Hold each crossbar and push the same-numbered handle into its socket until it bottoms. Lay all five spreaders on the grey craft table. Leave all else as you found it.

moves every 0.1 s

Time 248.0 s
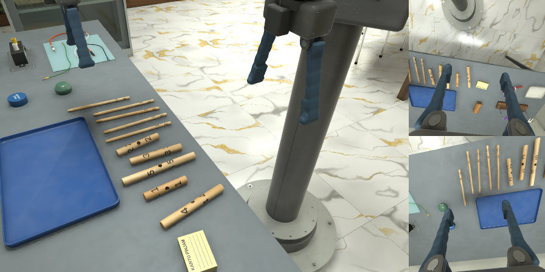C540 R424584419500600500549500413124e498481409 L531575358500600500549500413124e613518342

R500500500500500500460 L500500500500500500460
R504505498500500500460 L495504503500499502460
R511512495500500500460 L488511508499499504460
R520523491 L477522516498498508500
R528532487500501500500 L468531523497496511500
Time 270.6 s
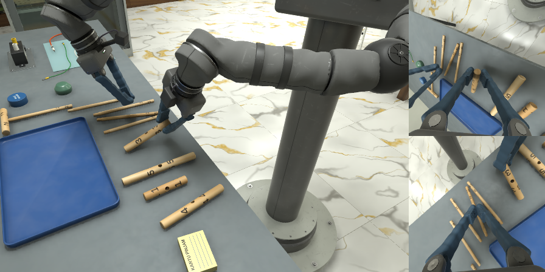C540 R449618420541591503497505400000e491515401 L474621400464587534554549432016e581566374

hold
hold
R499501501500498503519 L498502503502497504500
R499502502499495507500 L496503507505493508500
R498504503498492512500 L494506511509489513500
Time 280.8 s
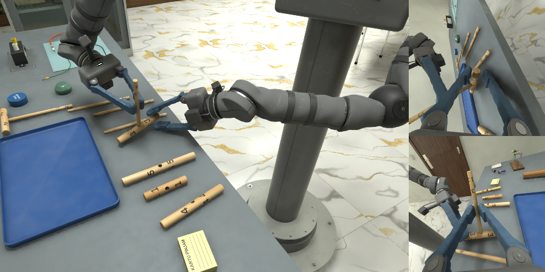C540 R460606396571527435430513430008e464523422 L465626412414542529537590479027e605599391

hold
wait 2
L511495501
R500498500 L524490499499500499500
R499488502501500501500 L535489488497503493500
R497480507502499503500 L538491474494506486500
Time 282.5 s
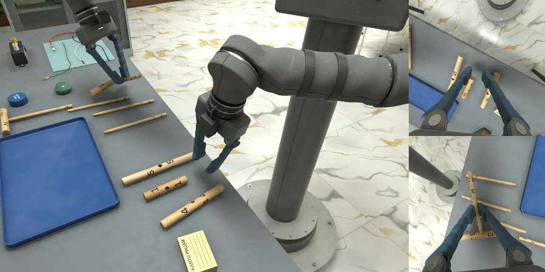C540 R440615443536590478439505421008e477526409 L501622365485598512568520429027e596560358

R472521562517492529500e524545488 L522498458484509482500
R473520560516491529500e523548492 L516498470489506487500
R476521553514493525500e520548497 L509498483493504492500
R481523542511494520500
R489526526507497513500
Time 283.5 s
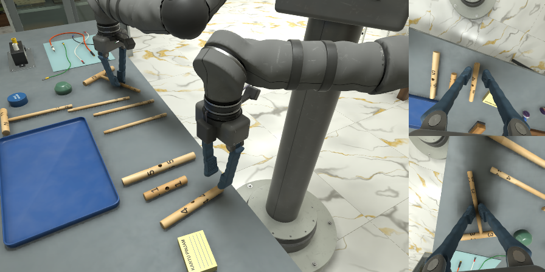C540 R429632467499600501447500415008e489555408 L507621355500600500563500422027e590553359

hold
hold
hold
R500500500
hold
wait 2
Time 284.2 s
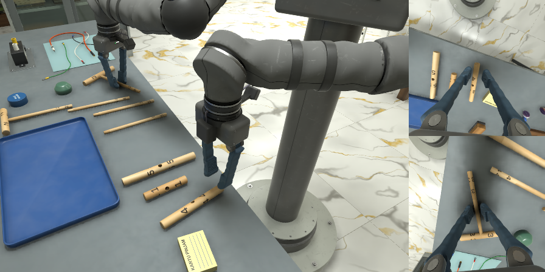C540 R429632467499600501447500415019e489555408 L507621355500600500563500422027e590553359

R500488500
R500477498500498500500
R497471491500491500500
R495475482500483499500
R493483473500475499500e506478490
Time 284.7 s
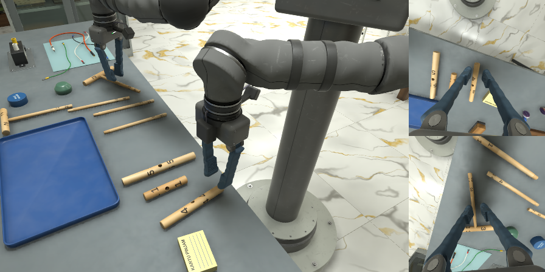C540 R428623463499600501459500409019e488549406 L507621355500600500563500422027e590553359

R492491468500470499500e508482490
R491497466500468499500e509487491
R491499465500467499500e509490492
R491499466500467500500e509492493
R491499466500468500500e508492494
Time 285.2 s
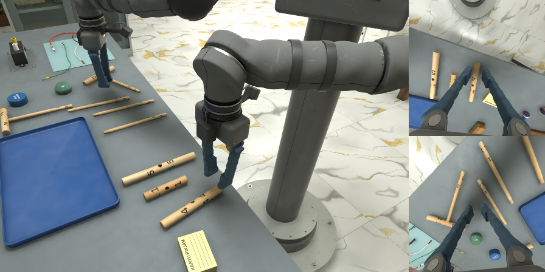C540 R424621449500600500506500400019e492543402 L507621355500600500563500422027e590553359

R491499467500470500500
R492500470500473499500
R494500477500478499500
R496500484500484500500
R498499491
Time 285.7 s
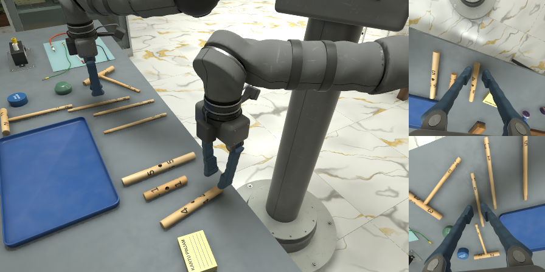C540 R421621438500600501540500408019e494540401 L507621355500600500563500422027e590553359

hold
R499500499500499500500
R500500500
hold
R500502500 L500502500
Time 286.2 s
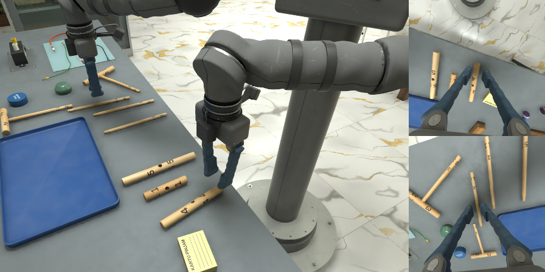C540 R421621437500600501542501409019e495540400 L507621355500600500563500422027e590553359

R500510500499500500500 L500510500500499500500
R500520500 L501520501
R501526500 L501526501
R501526500 L500526501
R501521500 L500521500
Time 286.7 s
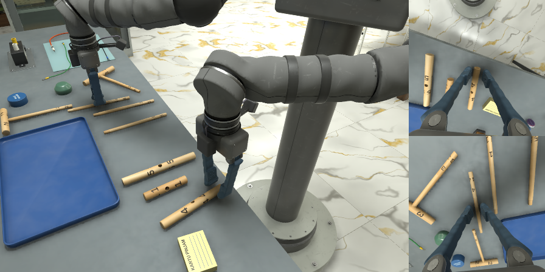C540 R421630437501600500542500409019e495546402 L507630355500600500564500423027e590556361

R500516501 L500515500
R500509500 L500508500
hold
hold
R500503500500500500491 L500503500500500500473
R500503500500500500491
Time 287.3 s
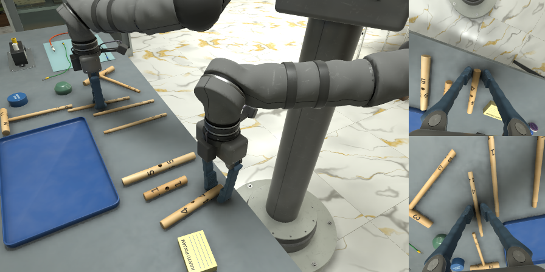C540 R421632437500600500542500409019e495548402 L507632355500600500564500423027e590558362

R500503500500500500491
hold
R500503500500500500495
R500503500500500500495
R500502500500500500495
hold
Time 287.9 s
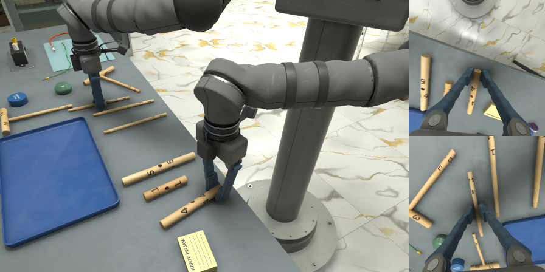C540 R421632437500600500542500409010e495549403 L507632355500600500564500423016e590558362

hold
hold
hold
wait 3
R500491499e499490498 L500491500
R501480498500501499500e499481495 L500481500501499501500
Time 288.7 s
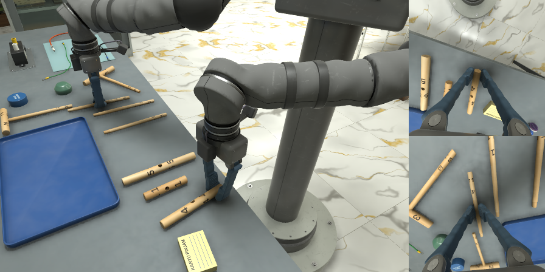C540 R421631437500600500542500409008e495548402 L507631355500600500564500423016e590558362

R507467490501504496500 L499471501506499504500
R517464479503508492500 L498471503512498508500
R527467465505513487500 L497479505519497512500
R535472455507517483500 L496488507523496515500
R539476450507519480500 L496494507525496517500
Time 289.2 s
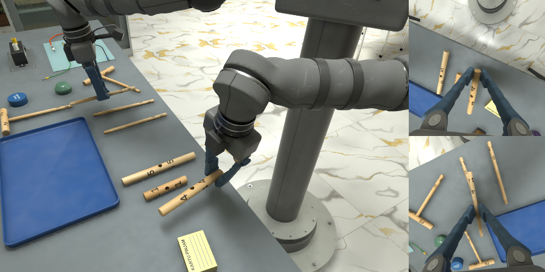C540 R431617425515599504526500403008e499537398 L506622357485596522565526428016e597558357

R540477447506520478500 L495496506525496518500
R541479446504521478500e496477499 L495497505524496518500
R541480445503521477500e493477501 L495498506523496517500
R542481445502521477500e492480502 L497504504519496514500
R542482444501521477500e492484503 L497510504515497511500
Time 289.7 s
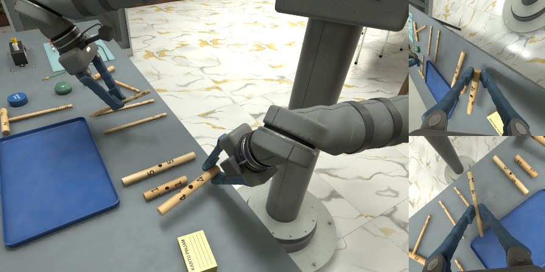C540 R447609404544590502499503400008e499528397 L504621359463579549558561446016e606568357

R542483443499521477500e493487503 L498517502509498507500
R541484443497522477500e494490502 L499520501
R541486442495522477500e497494501 L500519501
R541487442494522478500e501498500 L500515501
R541488441493522478500 L500509500499500500500
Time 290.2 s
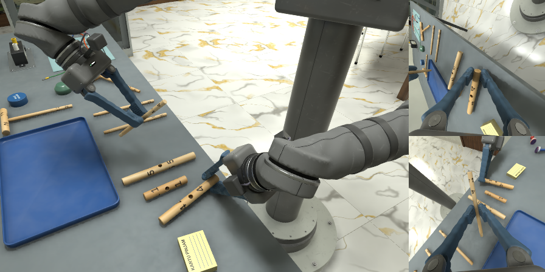C540 R467602377570568479466505406008e498524398 L503629360457572554555568452016e607574361

R541490441492522478500
R540491441490522479500
R540492441489522479500e520509493
R539493441488522480500e525511492
R538496444487521481500e528513492
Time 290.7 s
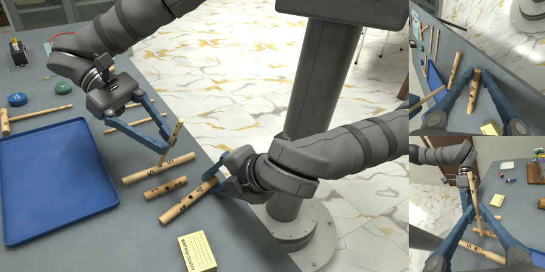C540 R483599354575543450443507418008e505528395 L503629360457573554555568451016e606574361

R535500452488519484500e529515493
R530503463490516487500e527515494
R521509481493511491500
R513513496
R506511503
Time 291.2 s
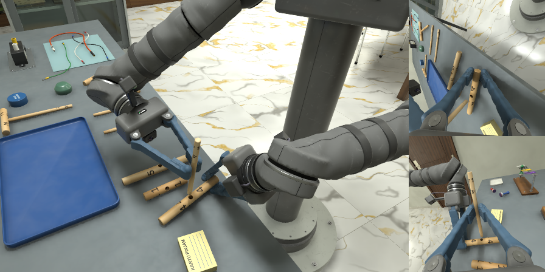C540 R495601340569522431428508431008e515534393 L503629360457573554554568451016e606574361

R502506503500501500500
hold
hold
R500500500
R500501499
R502504499501499502500
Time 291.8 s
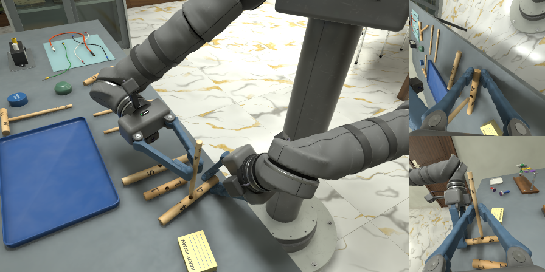C540 R496602341568522430428508432008e515535393 L503629360457573554555568451016e607574361

R503508498503499503500e505501499
R503507498503500503500e505499499
hold
hold
hold
R500502500500500501500
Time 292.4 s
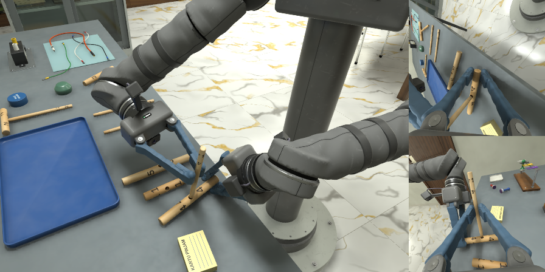C540 R497604340568526431428508432008e517535393 L503629360457573554555568451016e607574361

R500503500
R499506501501500501500
R499507501
R499506501
hold
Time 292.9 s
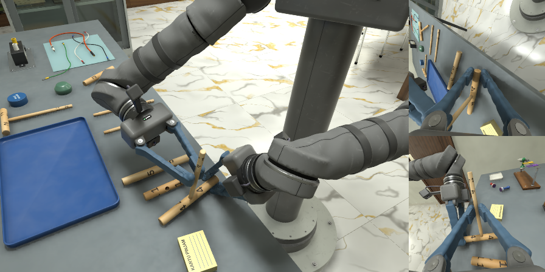C540 R496606341568527432427508432008e517536393 L503629360457573553555568451016e606574361

hold
R500502501
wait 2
R500504502
R499506502
R499508503499500500500
R499508503
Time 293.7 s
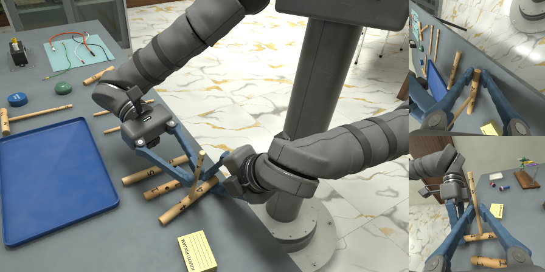C540 R496607341568527431427508432008e517537393 L503629360457573553555568451016e606574361

R499509504
R499510504
R499510504
hold
hold
R500504502
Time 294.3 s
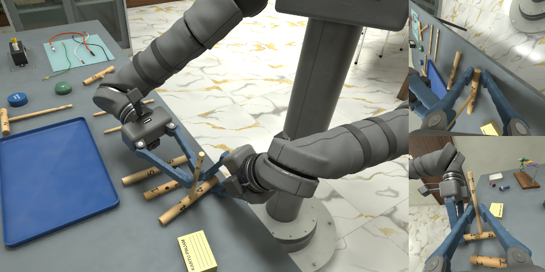C540 R496608341568525431427507432008e516538393 L503629360457573553555568451016e606574361

R500500501 L500500500
R500498501 L500498500
R500495501 L500497500
R500493501 L500495500
R500493500 L500495499500500500511
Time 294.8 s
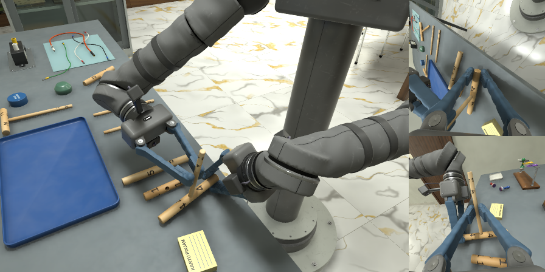C540 R496607342567526431427507432008e516537393 L503628360457573553554568451016e607574360

R500495500
L500499500
hold
hold
hold
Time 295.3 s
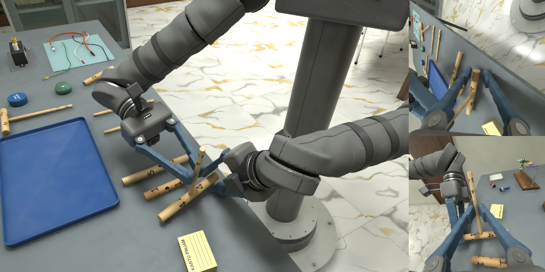C540 R496606342567527431427507432008e517536393 L503628360457573554554568451027e607573360

L500499500
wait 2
L507492497
R500498500 L515484494500500499500
R499489502500499501500 L527476490496502497500
R496479507502498502500 L534473489491504494500
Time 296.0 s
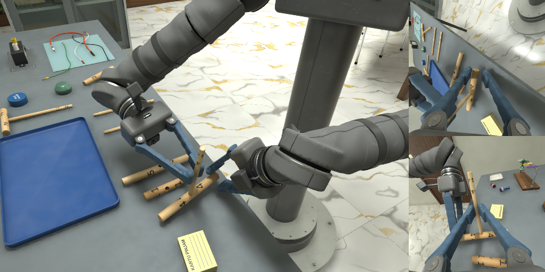C540 R496605342568527431427507432008e517535393 L508623358458574553555567450027e612572357

R486479524505494507500 L537475490484507489500
R477487542510490512500 L536481493480509486500
R468497556513487515500 L522488503477510484500
R464502563514485517500e474474506 L506494513476510483500
R463506566514484519500e477479506 L482501525477510485500
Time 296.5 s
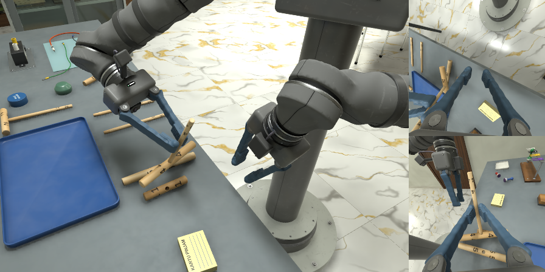C540 R486600359569547445436505423008e510523393 L520615357479592532558538428027e616561350

R462508567514484520500e482484506 L464506534480508488500
R463510567513485520500 L452510539483507491500
R462511567512485521500 L449510539486505493500
R461513567511485521500 L450510537487505494500
R461515566511485522500e498507500 L456509533489504495500
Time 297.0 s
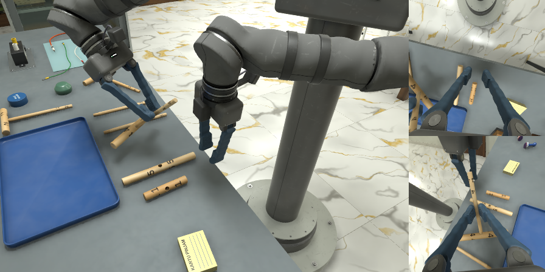C540 R471603385562572468451503413008e505519395 L503619371495599511554512417027e587554362

R462516566510485522500 L465508526491503497500
R462517565508485523500 L475505518494502498500
R462519565507485523500 L486503510
R461520564507485523500e502525500
R461522564506485523500e500528501
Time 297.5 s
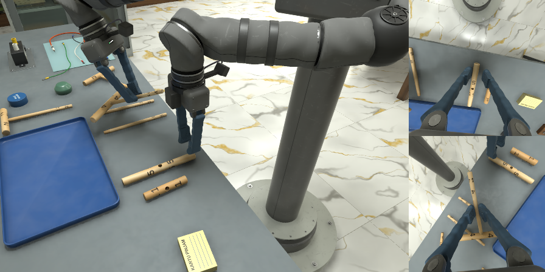C540 R455610413539591488470501405008e504526395 L491621380500600501551500414027e574552374

R461522563505485524500e498528503
R462523562503486523500e493521504
R463523559503487523500e487512506
R468524550502489519500e485508507
R475525539502491516500e486506506
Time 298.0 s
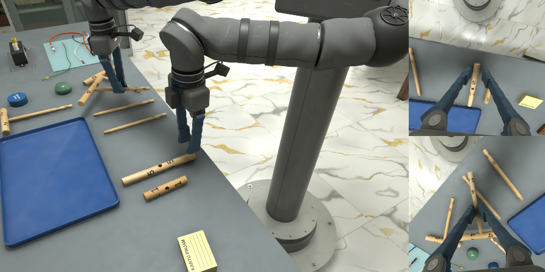C540 R437621441506600498492498400008e500533397 L491621380500600500551501414027e574552373

R485526524e488506506
R493527512e493508504
R498523504501499502500e496508503
R499518501e497505502
Re498501501
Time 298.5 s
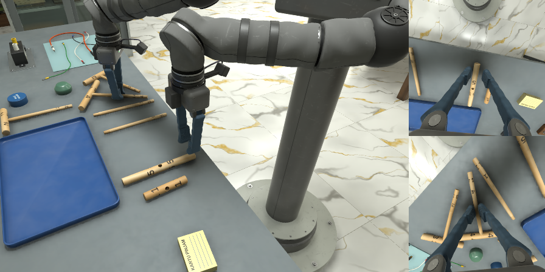C540 R433632447498600499497499400008e496536399 L491621380500600501551501414027e574552373

R500504500500500501511
hold
hold
hold
hold
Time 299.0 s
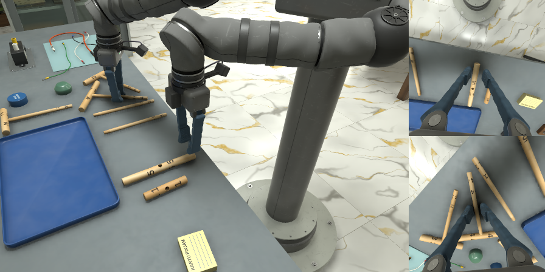C540 R434632447498600499497499400019e496536399 L491621380500600501551501414027e574552373

hold
R499492501
R500482500
R504470492500496500500
R511465482500491499500e517469491
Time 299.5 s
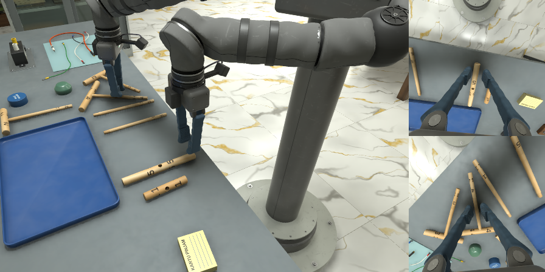C540 R434627446497600499498499400019e497532398 L491621380500600501551501414027e574552374

R519468468500485499500e529468487
R525476457500480499500e540473486
R529487450501477499500e547483486
R531496448501476498500e547489488
R529505452501477498500e537487492
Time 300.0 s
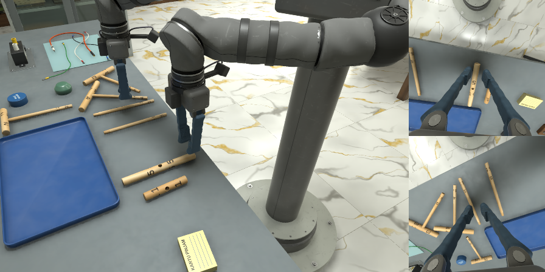C540 R444618429499600500527500404019e514522393 L491621380500600501551501414027e574552374

R525510458500480498500e526481496
R519510467500484499500e514478499
R514508476500489499500e506480501
R508504487500494500500e502486501
R503502494e500493501
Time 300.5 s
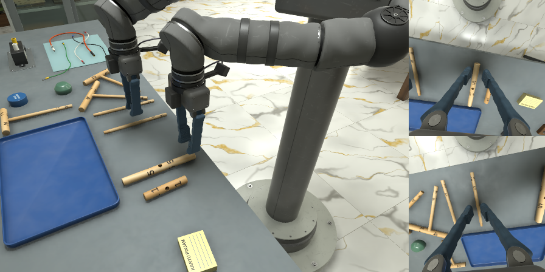C540 R453621415500600500548500412019e521514392 L491621380500600501551501414027e574552373

Re499498500
hold
hold
R501510500 L500510500499501500500
R501520500 L500519501
R501527500500499499500 L500526501
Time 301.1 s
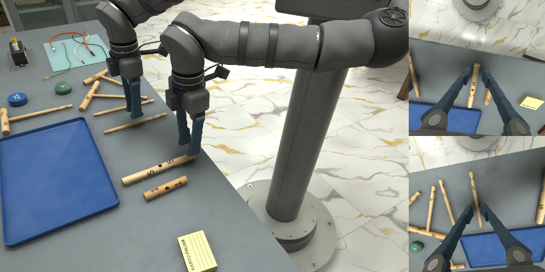C540 R453623414500600500548500413019e521516392 L491623380500600500550500414027e574553374

R500526500 L500526500
R500521501 L500521500
R500515500 L500516500
R500508500 L500509501
R500504500
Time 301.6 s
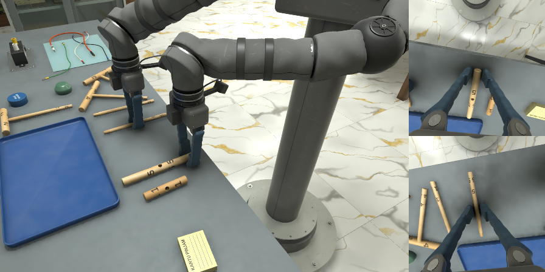C540 R453632414501600500549500413019e519522392 L491632381500600500550500413027e574557377

hold
R500504500500500500491 L500502499500500500490
R500504500500500500491 L500502499500500500490
R500504500500500500491 L500502499500500500490
L500502500500500500490
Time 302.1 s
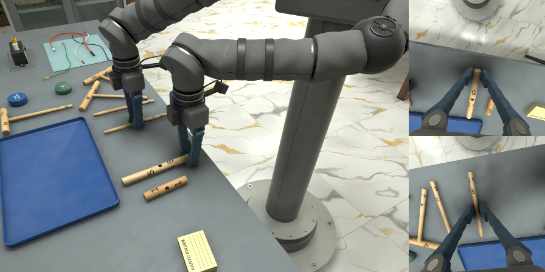C540 R453632415500600500549500413010e519522392 L491632381500600500550500413018e574557377

R500503500500500500493 L500502500500500500491
R501503499500500500495 L500502500500500500491
R501503499500500500495 L500502500500500500491
hold
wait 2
R501491499 L500490500
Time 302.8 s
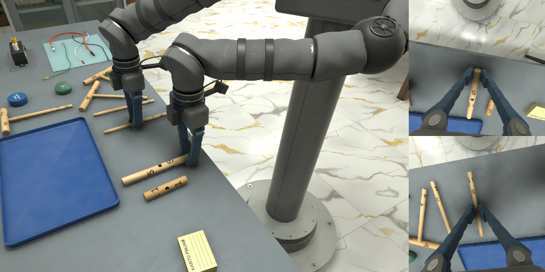C540 R453632415500600500549500413008e519523392 L491632381500600500550500413016e574557377

R501479497500501499500e501481501 L500480500500499500500
R499465489502505495500 L498471503503494502500
R497459480504509490500 L496472508508488504500
R495461468507514484500 L493481512512481507500
R496466460508518479500 L491490514514477509500
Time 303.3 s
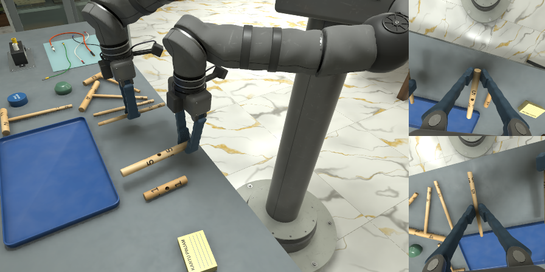C540 R452620408510599503541499409008e517514392 L489623383495600506560508420016e576555373

R497471457508521477500 L490497515514475510500
R500474457507522476500 L490500515514476511500
R505476459506522476500 L491505513512479511500
R509477460504521476500 L493511510509484509500
R514480461502521475500e462515515 L496518506505490506500
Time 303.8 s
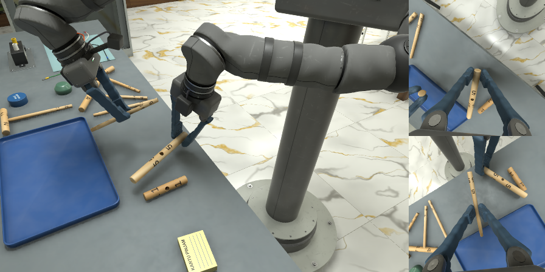C540 R453609392541591507513501401008e498514398 L486623388477595519579530446016e585562368

R518482462500522475500e470520512 L498521503
R524486465498522475500 L500520500
R529488467496522475500 L500516500
R534490469494522475500 L500509500
R538493470493522475500
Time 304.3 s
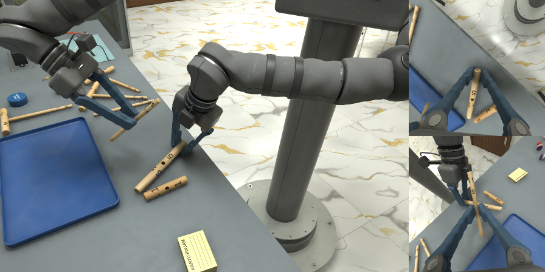C540 R462602376570570489482502402008e489520402 L485631389472594521581534452016e586567370

R542495472492522476500
R543497475492521477500
R540500481492518480500
R533504488493515484500e505504497
R521510498495510490500
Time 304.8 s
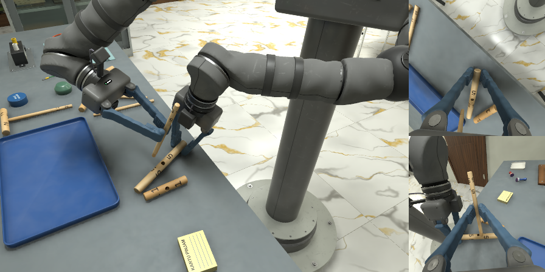C540 R481600365581538456452503412008e492522400 L485631389472594520581534452016e586567370

R510514505498505495500
R503512507
hold
hold
hold
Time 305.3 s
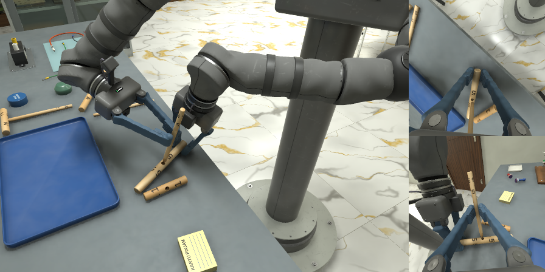C540 R484604367581534452448504415008e491524401 L485631389472594520581534452016e586567370

hold
R499503500
R498505501500501501500
R498505501
hold
hold
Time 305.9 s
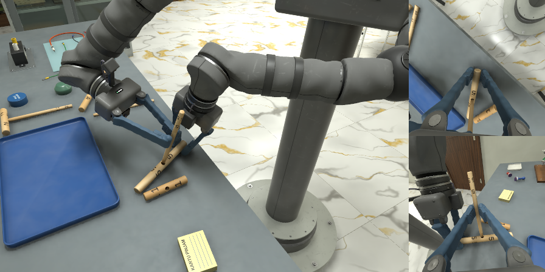C540 R483606367580535452447503415008e491525401 L485631389472594520581534452016e586567370

hold
R500501499
hold
R500501499499501500500
hold
hold
